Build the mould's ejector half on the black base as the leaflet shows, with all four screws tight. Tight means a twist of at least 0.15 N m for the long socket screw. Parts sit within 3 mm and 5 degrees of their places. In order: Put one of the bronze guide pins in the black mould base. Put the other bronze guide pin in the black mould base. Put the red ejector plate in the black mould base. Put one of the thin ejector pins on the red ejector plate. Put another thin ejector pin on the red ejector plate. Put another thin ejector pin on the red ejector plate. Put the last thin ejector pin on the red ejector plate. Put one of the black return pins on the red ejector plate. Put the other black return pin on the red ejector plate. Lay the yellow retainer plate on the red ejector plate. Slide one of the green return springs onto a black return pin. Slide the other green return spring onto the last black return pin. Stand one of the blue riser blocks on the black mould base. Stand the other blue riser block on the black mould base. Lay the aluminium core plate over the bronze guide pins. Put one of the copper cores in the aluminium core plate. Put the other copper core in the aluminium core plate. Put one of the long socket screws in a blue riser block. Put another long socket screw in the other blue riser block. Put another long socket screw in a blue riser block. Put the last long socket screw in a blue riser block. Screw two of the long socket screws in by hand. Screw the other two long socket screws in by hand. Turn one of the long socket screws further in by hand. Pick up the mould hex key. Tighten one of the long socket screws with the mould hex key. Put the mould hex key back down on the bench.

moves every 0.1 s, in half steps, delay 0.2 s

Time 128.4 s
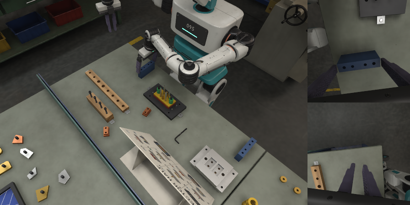C555 R437699524500600500588500547022e466659588 L489734480485598514432500427128e539668407

hold
L500500500499500501460
L499500499499500501460
L500500500500500500460
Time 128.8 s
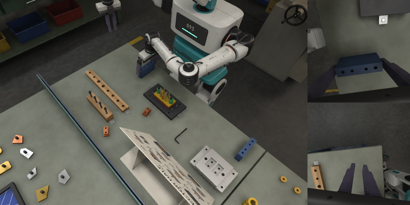C555 R437699524500600500588500547022e466659588 L489736480485598514432500427128e539669407

hold
hold
L500500500500500500490
L500500500500500500490
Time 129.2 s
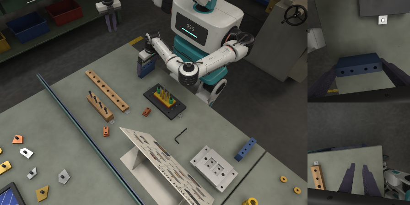C555 R437699524500600500588500547022e466659588 L489736480485598514431500427120e539669407

L500500500500500500490
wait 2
L500472500
L500444500
L497414503
Re499500501 L500394503e497446500
L499388501e500444500
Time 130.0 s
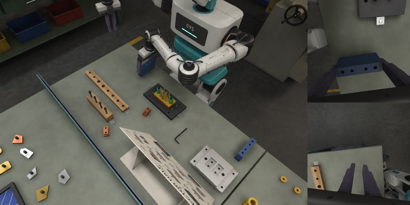C555 R437699524500600500588500547022e466659588 L489727480486598514432500427120e539664407

L499396499e501446501
L505408483e511456488
L513420461501502501500e522464472
L527448422501504501500e546486439
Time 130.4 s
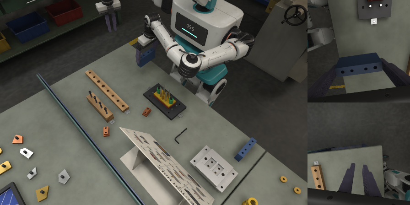C555 R437699524500600500588500547022e466659588 L489707479485598514431500427120e539654406

L536478390500504500500e568502418
L541492373500504500500e580514413
L541496376500506500500e588514420
L537506396
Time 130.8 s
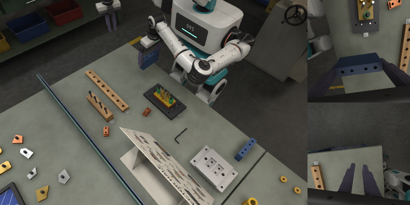C555 R437699524500600500588500547022e466659588 L496701457485598515429500430120e552654391

L529524419499504499500
L516544455
L506562484
L501568499
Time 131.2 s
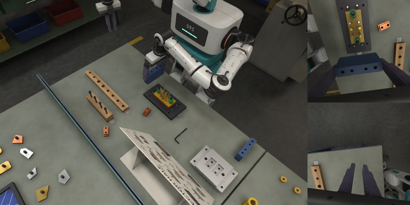C555 R437699524500600500588500547022e466659588 L502708439486598515427500432120e565660380

L500566500
L503552500
L503536500
L501514501
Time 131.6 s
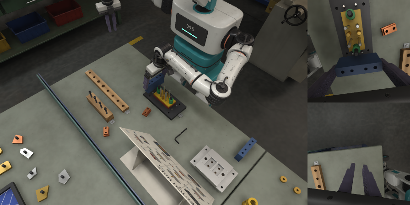C555 R437699524500600500588500547022e466659588 L502723439486598515427500432120e567668380

hold
hold
hold
hold
hold
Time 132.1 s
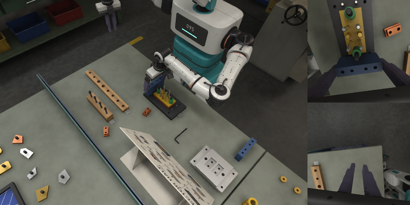C555 R437699524500600500588500547022e466659588 L502726439486598515427500432120e567670380

L501492499
L504496496
L505498494
L507498495
L505498497
L503500497
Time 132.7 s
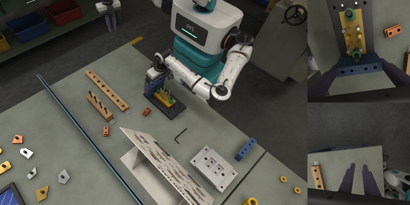C555 R437699524500600500588500547022e466659588 L503727438486598515427500432120e569671379

L501500499e505498497
L500500500e504500498
L500500500e500500500
L500500500e501500499
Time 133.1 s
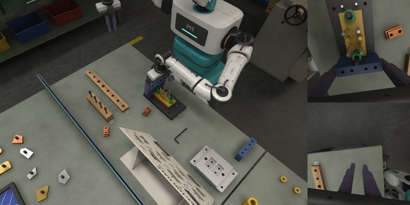C555 R437699524500600500588500547022e466659588 L503729438486598515427500432120e569672379

L500500500e500500500
L500500500e505502497
L501498499e505502497
Le501496499
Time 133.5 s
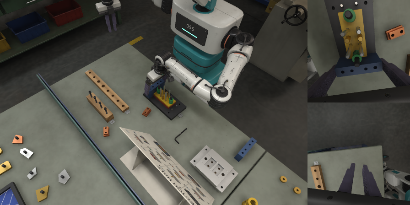C555 R437699524500600500588500547022e466659588 L503731438486598515427500432120e569673379

L500496500500500500500
hold
hold
L501492499
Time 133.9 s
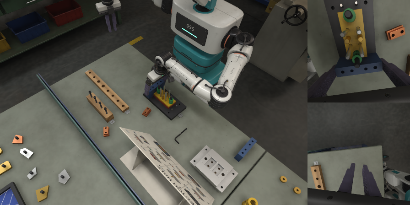C555 R437699524500600500588500547022e466659588 L503731438486598515427500432120e569672379

hold
hold
L500492500
hold
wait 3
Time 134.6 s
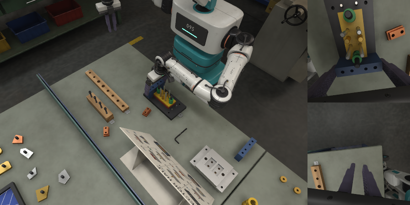C555 R437699524500600500588500547022e466659588 L503731438486598515427500432120e569672379

L500500500500500500510
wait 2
L503502500
L503498500
L503476500
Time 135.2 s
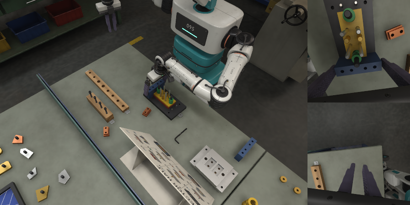C555 R437699524500600500588500547022e466659588 L503731438486598515427500432128e569672379

L501450501
L500430503
L501418499
L511416494
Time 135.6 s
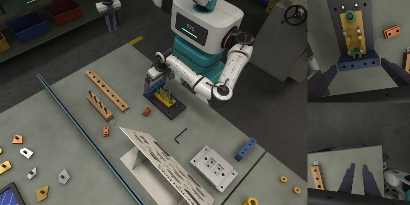C555 R437699524500600500588500547022e466659588 L503721438486598515427500432128e568668379

L529426483
L563456462497500497500
L593484444e593488465
L610500434497500495500
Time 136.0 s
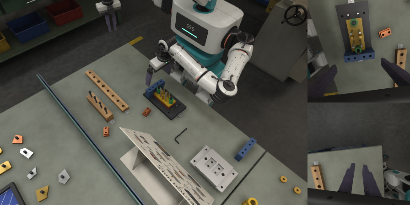C555 R437699524500600500588500547022e466659588 L510707434486598514427499432128e574660376

L614502433497500495500
L612504434497500495500
L612506434497500495500
L614506433495502493500
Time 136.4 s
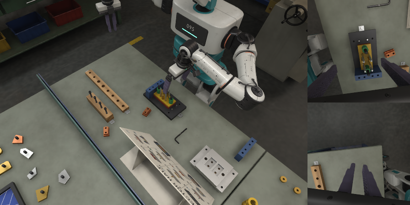C555 R437699524500600500588500547022e466659588 L534706419488599512427499432128e601661370

L614504433495502493500
L614504433495500493500
L614506433495500493500
L614506433497500495500
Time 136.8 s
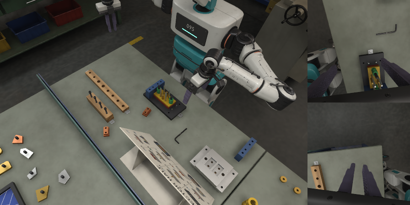C555 R437699524500600500588500547022e466659588 L558707404491599508427499432128e632662374

L614504433497500495500
L614504433495500493500
L611504433494500495500
L612504431494500495500e570490584
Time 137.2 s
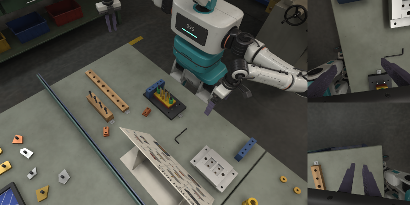C555 R437699524500600500588500547022e466659588 L582708389494600506427500432128e659658392

L614502433494500495500e554496578
L614504433496500496500e541498569
L611506433495500493500
L605512436
